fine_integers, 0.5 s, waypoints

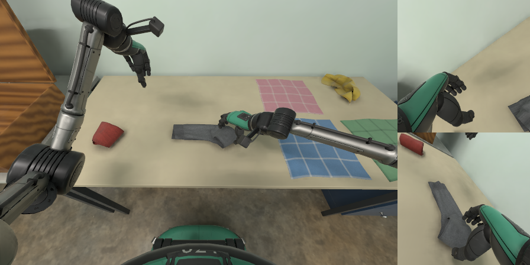R 480 -116 830, 13 10 -99, 80 57 17, 70, tips 15 5 124, 21 89 125, 4 89 125, -13 90 122, -27 88 110. L 584 182 1006, 0 1 -100, -100 -6 0, 51, tips 15 -14 124, 21 -79 125, 4 -80 125, -12 -80 121, -27 -82 109. Base. Head 0 45. Camera 135 0 1285, 61 0 -79, 0 -100 0
48031,-11579,83013,14040,27213,2346,6962,1464,469,12410,2084,8932,12545,421,8932,12525,-1253,8989,12181,-2675,8761,10959,58417,18170,100557,-22884,21504,98,5065,1539,-1393,12430,2102,-7927,12514,394,-7988,12533,-1247,-7980,12144,-2729,-8178,10936,0,0,0,13,7861

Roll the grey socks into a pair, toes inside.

48060,-11543,80318,14132,27273,1929,6955,1470,465,12410,2080,8951,12544,426,8897,12527,-1250,9007,12181,-2751,9059,10827,58454,18191,100513,-22887,21505,106,5063,1522,-1352,12438,2110,-7976,12543,400,-8064,12486,-1252,-7984,12140,-2722,-8197,10933,-1,-16,0,18,7861
